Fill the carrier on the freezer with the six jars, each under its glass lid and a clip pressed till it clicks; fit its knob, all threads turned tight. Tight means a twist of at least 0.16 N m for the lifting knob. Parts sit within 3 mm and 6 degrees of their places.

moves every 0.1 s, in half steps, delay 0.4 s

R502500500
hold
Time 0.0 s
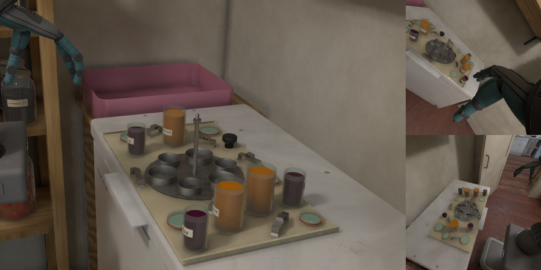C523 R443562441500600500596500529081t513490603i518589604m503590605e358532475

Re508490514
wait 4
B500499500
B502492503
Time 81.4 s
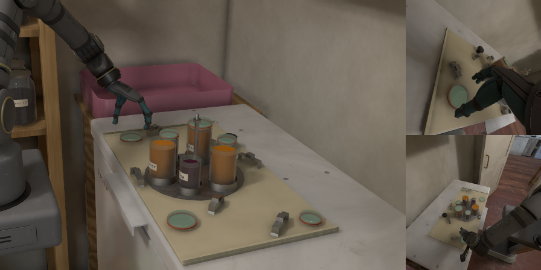C523 R462628564500600500598500479074t513496605i518583606m504582605e411538506

R502536498
R502526498
hold
hold
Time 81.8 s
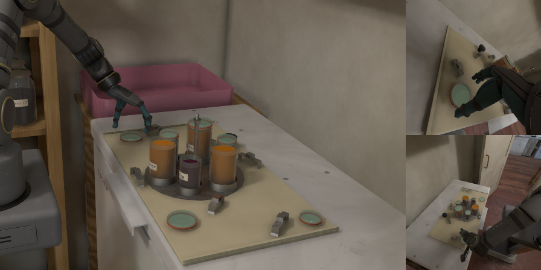C523 R462632564500600500598500479074t513496605i518583606m504582605e411540508

hold
hold
Rt500504499i499496499m500494500
Rt500510499i499490499m500488500
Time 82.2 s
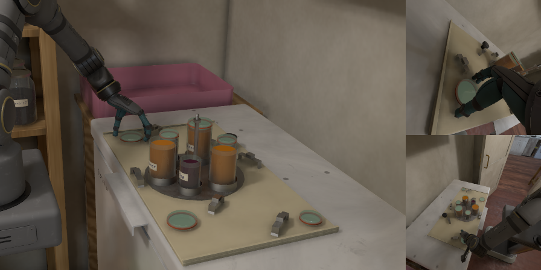C523 R462637564500600500598500479074t513496605i518583606m504582605e411542510

Rt500510499i500490499m500487500
Rt500511500i500489500m500489500
Rt500501500i500494500m500501500
Rt500505500i500497500m500499500
Rt500513500i500495500m500498500
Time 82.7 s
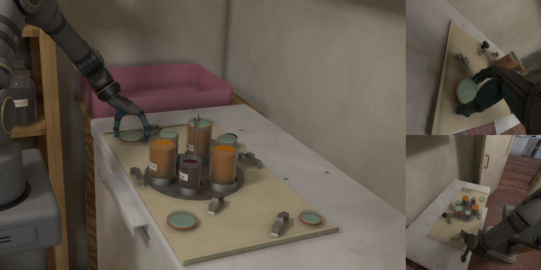C523 R462637564500600500598500479060t513502604i518576605m504574605e411542510

Rt500520499i500491500m500494499
R502492498i499489500
R504480494t501519498i499488499m500493499
R510460482
R518440462500498500500
R526422440
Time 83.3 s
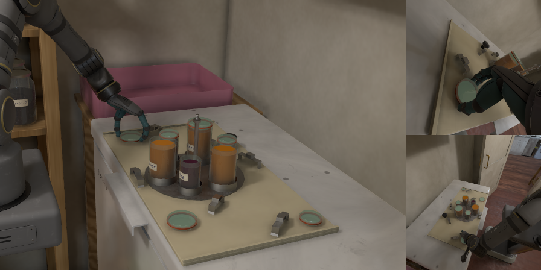C523 R462637564500600500598500479054t513506604i518572605m504572605e411542510

R534412422500496500500
R541410410500496502500
R545412402500496502500
R549418396500496500500
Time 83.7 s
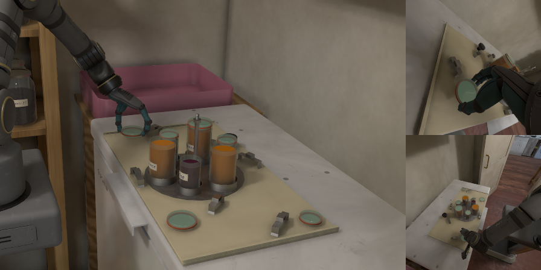C523 R463630561500600500598500479053t513506604i518572605m503571605e412539507

R551426392500496500500
R553438386
R553448382498496500500
R553462382
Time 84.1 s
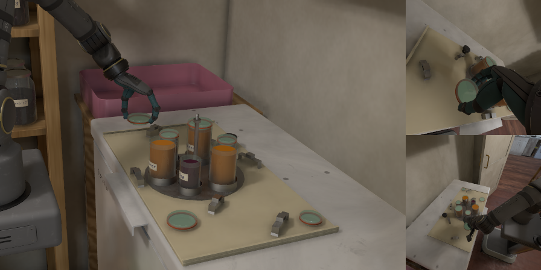C523 R470616546500600500598500482053t513506604i518572605m503571605e413528492

R549474386498496500500
R543492402
R532508424
R522520450
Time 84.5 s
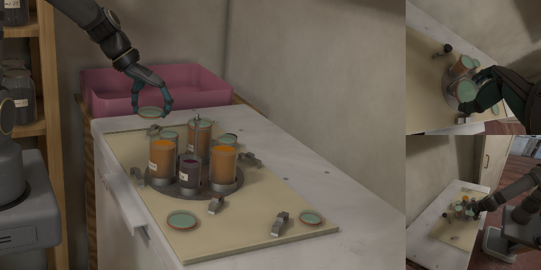C523 R478606528500600500599500484053t513506604i518572605m503571605e413522474

R514524472500500500500
R508522486
R506516492
R506510496
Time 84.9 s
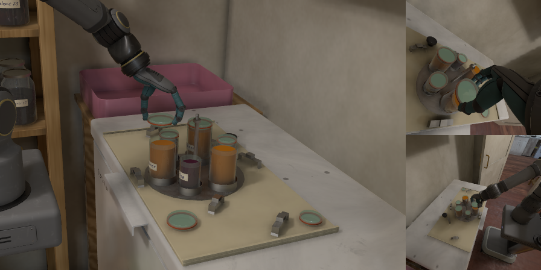C523 R485605512500600500599500485053t513506604i518572605m503571605e413521462

hold
hold
hold
hold
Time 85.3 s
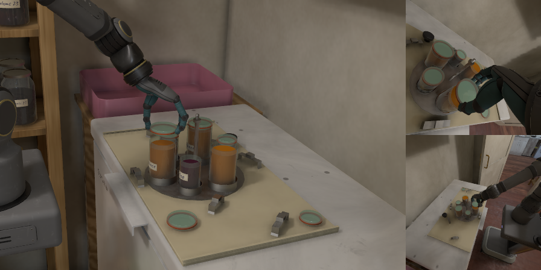C523 R486608510500600500599500486053t513506604i518572605m503571605e413521462

R500510498
R498518498
R498526498
R498526500
R500522500
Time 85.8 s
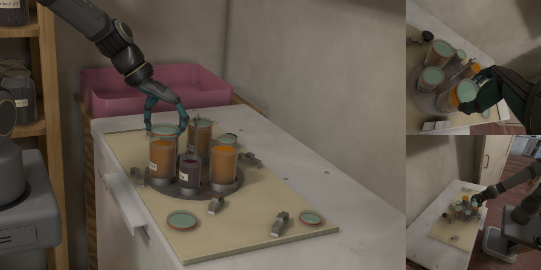C523 R486608510500600500599500485053t513506604i518572605m503571605e413521463

R500518500
hold
hold
hold
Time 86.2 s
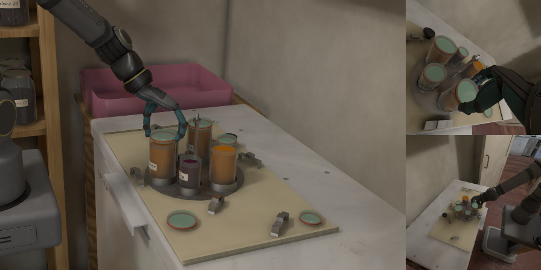C523 R486613510500600500599500485053t513506604i518572605m503571605e414521465

Rt501514500i499491500m500495500
Rt500505500i500497500m500498500
R502500498t500499500i500501500m500501500
R502498498t500499500i500501500m500501500
Rt500498500i500502500m500502500
R502494498t500498500i500502500m500503500
R502484496500496500500t500495500i500506500m500506500
R504474488500492500500t500493500i500508500m500509500
